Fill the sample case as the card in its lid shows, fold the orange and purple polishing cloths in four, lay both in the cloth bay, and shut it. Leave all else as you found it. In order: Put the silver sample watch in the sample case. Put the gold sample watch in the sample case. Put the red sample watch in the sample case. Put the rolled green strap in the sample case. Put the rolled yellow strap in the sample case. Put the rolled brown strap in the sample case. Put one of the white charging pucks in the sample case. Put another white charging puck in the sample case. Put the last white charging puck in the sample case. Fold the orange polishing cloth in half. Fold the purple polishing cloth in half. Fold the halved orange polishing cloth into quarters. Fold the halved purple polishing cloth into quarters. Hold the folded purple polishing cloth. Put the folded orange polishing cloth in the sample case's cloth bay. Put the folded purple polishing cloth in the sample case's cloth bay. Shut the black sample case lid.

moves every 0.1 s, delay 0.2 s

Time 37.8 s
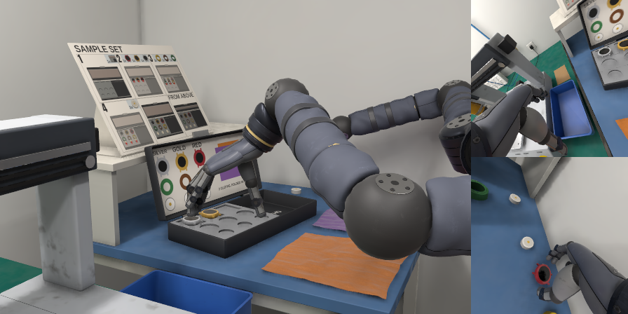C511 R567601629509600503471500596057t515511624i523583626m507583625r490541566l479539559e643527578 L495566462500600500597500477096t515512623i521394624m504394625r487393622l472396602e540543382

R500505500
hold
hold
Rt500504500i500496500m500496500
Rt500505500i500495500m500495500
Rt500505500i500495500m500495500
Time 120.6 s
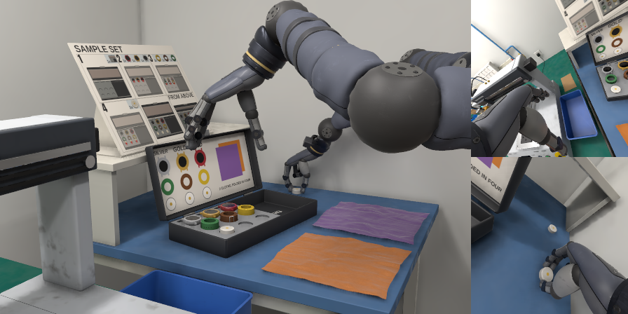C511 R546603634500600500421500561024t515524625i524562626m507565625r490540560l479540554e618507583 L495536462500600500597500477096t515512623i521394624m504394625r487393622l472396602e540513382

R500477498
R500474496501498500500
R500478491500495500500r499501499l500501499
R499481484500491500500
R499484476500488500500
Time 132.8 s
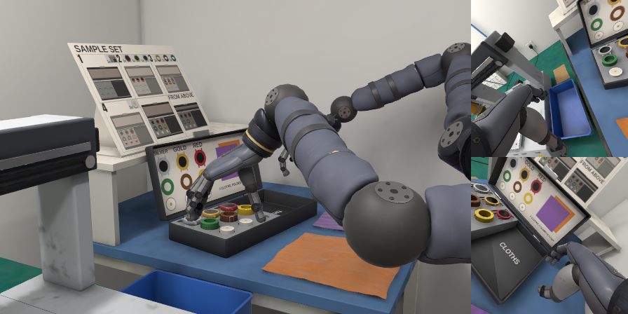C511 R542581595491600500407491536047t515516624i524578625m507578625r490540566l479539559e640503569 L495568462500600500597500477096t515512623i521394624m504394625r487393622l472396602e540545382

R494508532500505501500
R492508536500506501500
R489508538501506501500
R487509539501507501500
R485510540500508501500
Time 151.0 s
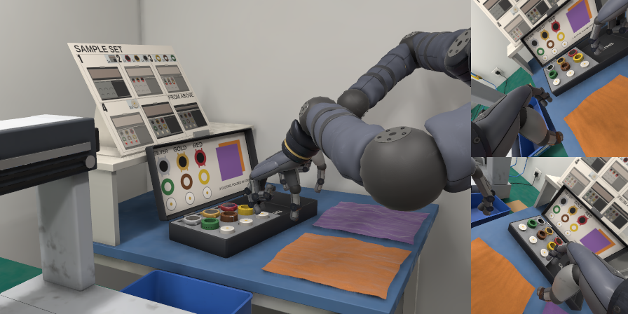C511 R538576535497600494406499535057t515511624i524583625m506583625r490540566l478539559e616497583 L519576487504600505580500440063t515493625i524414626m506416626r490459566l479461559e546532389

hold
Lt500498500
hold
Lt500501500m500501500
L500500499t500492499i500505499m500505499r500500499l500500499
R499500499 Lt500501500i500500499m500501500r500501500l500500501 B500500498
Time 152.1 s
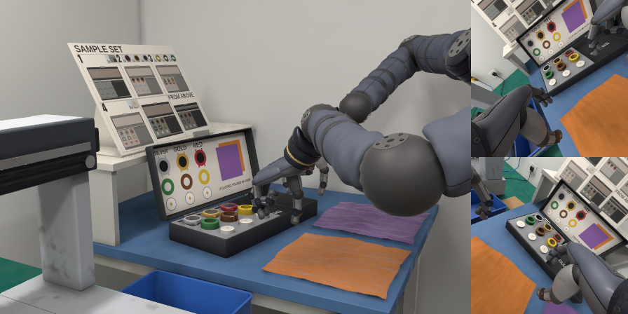C511 R539577536497600494407500537058t515511624i524583625m506583625r490540566l478539559e617498583 L520577488504600506579500438058t515489624i524417625m506416625r490460566l479461560e546533389

R495499494500498500500 L498500493500498500500e499497495 B500500488
R494500493 L498500492 B500500487
R493500493500498500500 L497500491500498500500 B500500486
R492500491500497500500 L496500490500497500500 B500500485
R491500490500497500500 L496500489500497500500 B500500484
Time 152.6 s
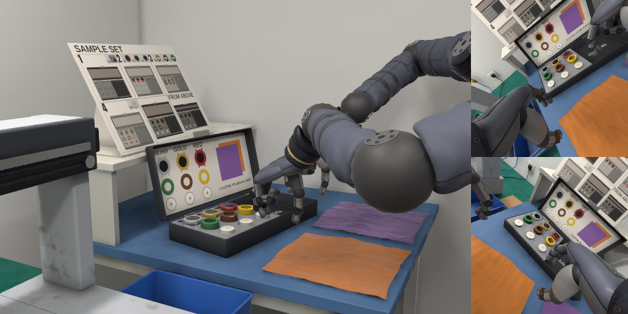C511 R541577537498600494408500538058t515511624i524583625m506583625r490540566l478539559e620502584 L520577489504600506578500437058t515489624i524417625m506416625r490460566l479461559e543532390

R491500489500497500500 L496500487500497500500 B500500483
R490499489500497500500 L496500486500497500500 B500500482
R490499488500497500500 L495500486500497500500 B500500480
R489500487500497500500 L495500485500497500500 B500500479
R488500487500496501500 L495500484500496500500 B500500478
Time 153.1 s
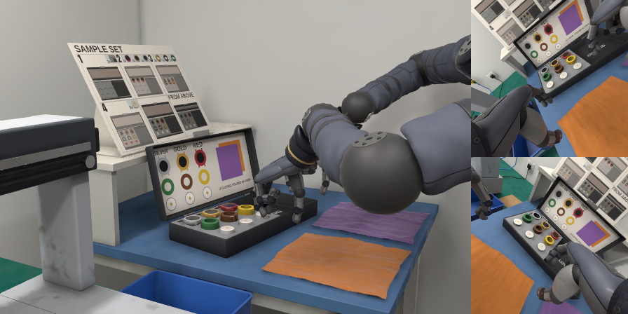C511 R541577538498600494408500539058t515511624i524583625m506583625r490540566l478539559e624509585 L521577490504600506577500437058t515489624i524417625m506416625r490460566l479461559e540533391

R487500486500496501500 L494500483499496500500 B500500478
R487500485500496500500 L493499482499496500500 B500500477
R486500485500495500500 L493499482500495500500e499497485 B500500477
R485500485500495500500 L493500481500495500500 B500500476
R485500484500495500500 L493500481500496500500 B500500476
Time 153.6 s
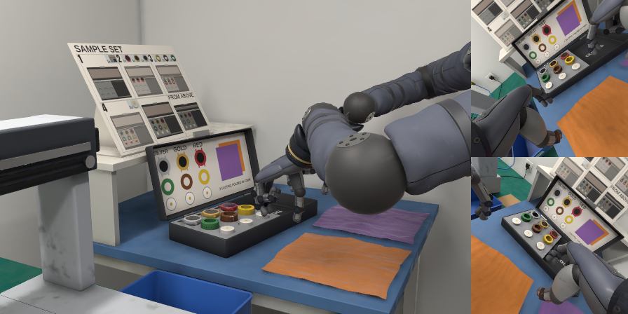C511 R542577539497600494408500540058t515511624i524583625m506583625r490540566l478539559e628518584 L521577491504600505577500436058t515489624i524417625m506416625r490460566l479461559e535533391

R485500483500496500500 L493500480500495499500 B500500475
R485499483500496500500 L493500480500495500500 B500500475
R485500483500495500500 L493500480500495500500 B500500475
R485500483500495500500 L493500479500495500500 B500500475
R484500482500495500500 L492500479500495500500 B500500475
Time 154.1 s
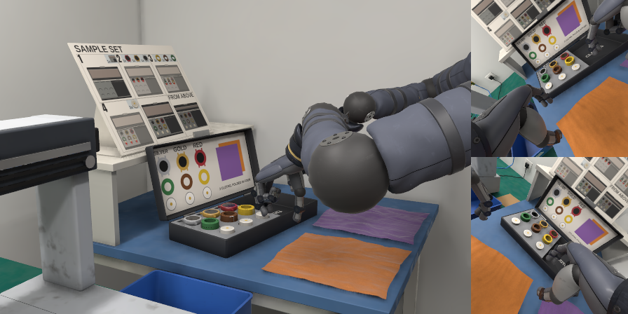C511 R542577539497600494408500540058t515511624i524583625m506583625r490540566l478539559e631526582 L521577492504600506577500436058t515489624i524417625m506416625r490460566l479461559e531533392

R484500482500495500500 L492500479500495500500 B500500475
R484500483500495500500 L493500479500495500500e500496482 B500500475
R484499483500495501500 L493500479500495500500 B500500475
R485499483500495501500 L493500480500495500500 B500500476
R485500483500495500500 L493500480499495500500 B500500477
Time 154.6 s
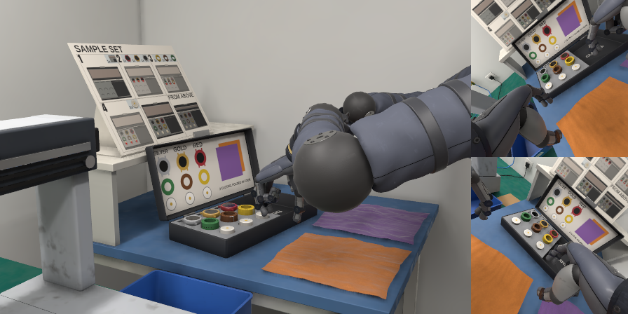C511 R542577539497600493408500540058t515511624i524583625m506583625r490540566l478539559e633533579 L521577492504600506577501436058t515489624i524417625m506416625r490460566l479461559e526532392

R485500484500495500500 L493500480499496500500 B500500477
R485500484500495500500e481504494 L492500480500496500500 B500500478
R485500484500496500500e481503495 L493500481500495500500 B500500479
R486500484500496500500 L493500482500495500500 B500500480
R487500485500496500500 L494500482500496500500 B500500480
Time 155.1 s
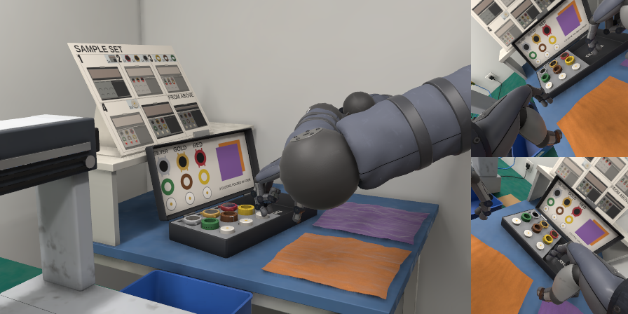C511 R542577538497600493408500540058t515511624i524583625m506583625r490540566l478539559e633536577 L521577491504600506577500437058t515489624i524417625m506416625r490460566l479461559e522532392

R487499486500496500500 L494500483500496500500 B500500481
R488499487500496500500 L495500484500496500500 B500500482
R488500487500496501500 L495500485500496500500 B500500484
R489500487500496501500 L495499485500497500500 B500500485
R489500488500496500500 L495500486500497500500 B500500487
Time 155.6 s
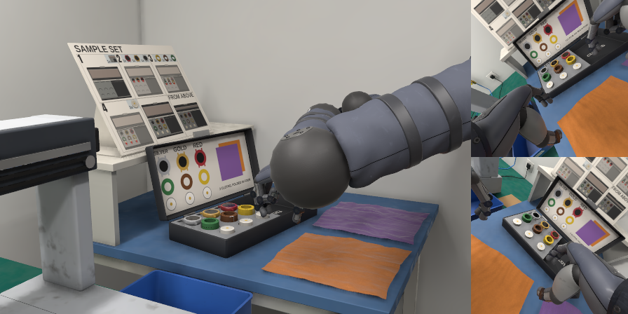C511 R541577538497600493408500539058t515511624i524583625m506583625r490540566l478539559e634539574 L521577490504600506578500437058t515489624i524417625m506416625r490460566l479461559e520531392

R490500489500497500500 L495500487500497499500e501496489 B500500488
R492500490500498500500 L496500488499497499500e500495490 B500500489
R493499492500498500500 L497500490500498500500e500495491 B500500490
R493499493500498500500 L497500491500498500500e501498492 B500500492
R494500493500498500500 L497500492500498500500e501499493 B500500494
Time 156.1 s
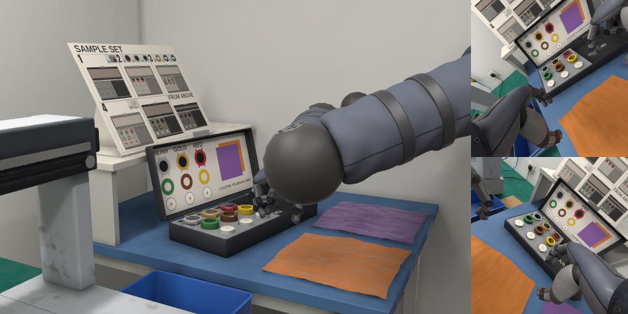C511 R540577537497600494408500538058t515511624i524583625m506583625r490540566l478539559e634540572 L520577489505600506578500438058t515489624i524417625m506416625r490460566l479461559e518529391

R495500494500498500500 L498500493500498500500 B500500495
R496500495 L498500494 B500500496
R497500496500499500500 L498499496500499500500
R498500499
R498500500 L499500500 B499500499
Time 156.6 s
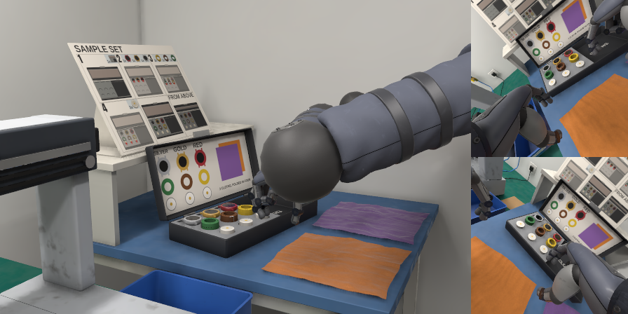C511 R539577535498600493407500537058t515511624i524583625m506583625r490540566l478539559e632541571 L520577487505600506579500439058t515489624i524417625m506416625r490460566l479461559e517529390

R497500500 L498500500 B497500498
R496500501 L496500500 B496500497
R494499501500499500500 L495500500500499500500 B495500497
R492499501 L494500501 B493500496
R491500502 L492500502 B491500494
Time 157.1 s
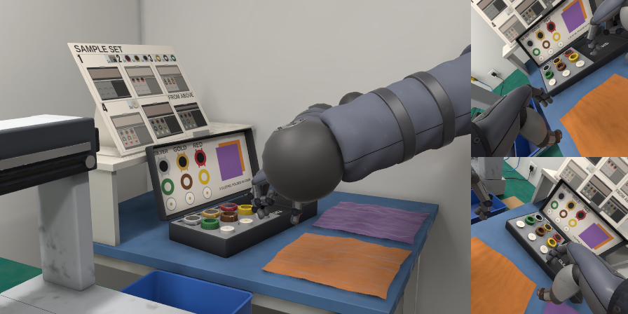C511 R539577536498600493407500537058t515511624i524583625m506583625r490540566l478539559e633541569 L519577487505600506579500439058t515489624i524417625m506416625r490460566l479461559e518529390

R490500502500499501500 L491499502500499501500 B490500493
R489499502 L490499502 B490500493
R487499502500499500500 L489499501500499500500 B489500492
R485500502500498500500 L487500501500498500500 B487500491
R483500502 L486500501500498500500 B486500490
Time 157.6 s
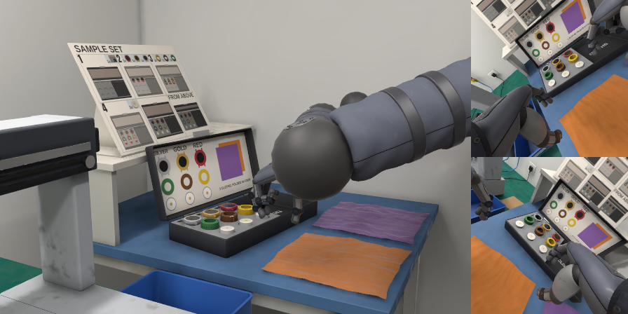C511 R540577536497600493407500538058t515511624i524583625m506583625r490540566l478539559e636540565 L520577489504600505578500438058t515489624i524417625m506416625r490460566l479461559e521528391

R483499502500498500500 L486499500500498500500 B485500490
R482499501 L485499500 B485500490
R481500501500498500500 L484500500500498500500 B484500489
R480500502e485495495 L484500500500498500500 B484500489
R479500502501498501500e484494495 L483500500500498500500 B483500488
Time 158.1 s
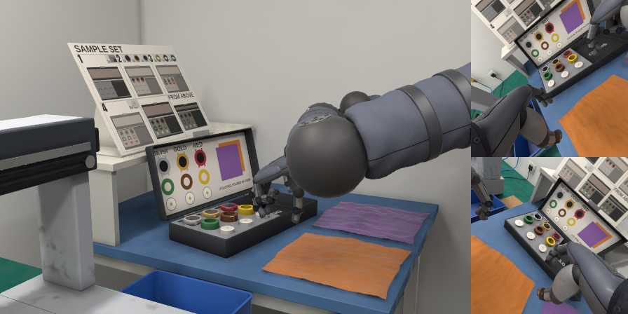C511 R540577537498600493407501538058t515511624i524583625m506583625r490540566l478539559e640540558 L520577489505600505578500438058t515489624i524417625m506416625r490460566l479461559e525527390

R479500501500498501500 L483500500500498500500 B483500488
R479500501500498500500 L483500500500497500500 B483500488
R479499501500498500500 L482500500 B483500488
R478500501500497500500 L482500499500498500500 B483500488
R479500501500497501500 L483500499500497500500 B483500489
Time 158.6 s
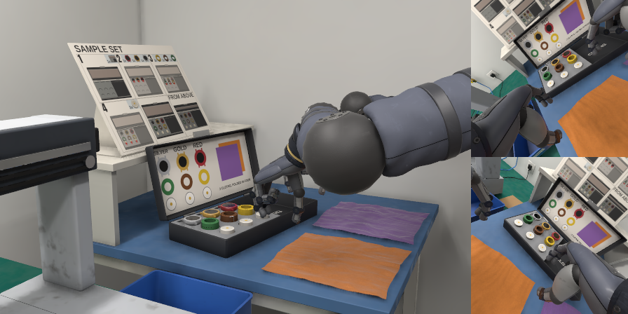C511 R540577537498600493408501538058t515511624i524583625m506583625r490540566l478539559e642537550 L520577490505600505578499438058t515489624i524417625m506416625r490460566l479461559e530527390

R479499501 L483499499501497501500 B484500489
R480499500501498500500 L483499499500498501500 B484500489
R480499501500498500500 L484500499500498500500e498494500 B484500489
R481501500500498500500 L485500499500498500500e498494500 B485500490
R482500500500498501500 L486500498500498500500 B486500490
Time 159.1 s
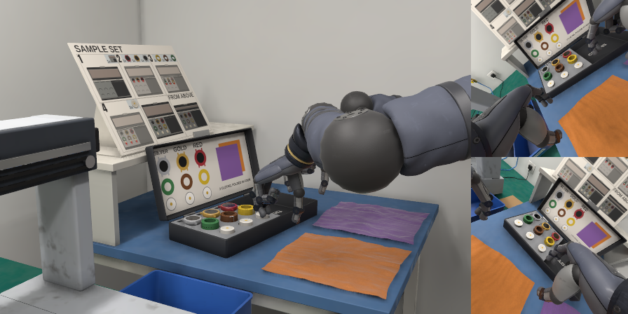C511 R540577537498600493407501538058t515510624i524583625m506583625r490540566l478539559e644534540 L520577489505600505578500438058t515489624i524417625m506416625r490460566l479461559e535525390

R483499499500498501500 L486500498500498500500 B487500491
R484500499500498500500 L486500498500498500500 B488500492
R485500499501498500500 L488500497500498500500 B490500493
R486500499 L489500497500498500500 B491500494
R488500499500499500500 L490500498500498500500 B491500494
